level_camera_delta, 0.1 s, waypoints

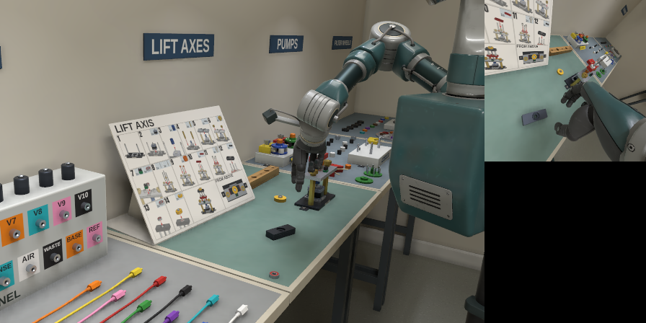R 155 362 1117, -4 100 0, 8 1 100, 42, tips 15 18 124, 24 75 125, 6 75 125, -10 40 66, -21 39 59. Base. Camera 504, 1 27 96, 100 -5 0

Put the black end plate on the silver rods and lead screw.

R500500499500501500500t500500500i500499500m500500500r500500500l500500499 B490504501
